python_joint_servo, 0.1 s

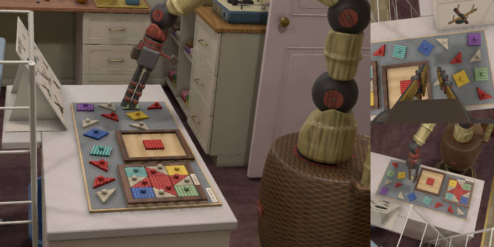R joints 23 0 38 92 15 35 -36, 596 -201 117, 32 2 -95, 4 -100 0, 26. Torso joints 182. Camera 698 1558 795, -15 -91 -39, -99 12 8
arm.servo_j([0.409, -0.002, 0.655, 1.597, 0.254, 0.607, -0.635])
arm.gripper.move(0.026)
torso.move(0.182)

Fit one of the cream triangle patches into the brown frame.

arm.servo_j([0.408, 0.072, 0.640, 1.526, 0.248, 0.620, -0.628])
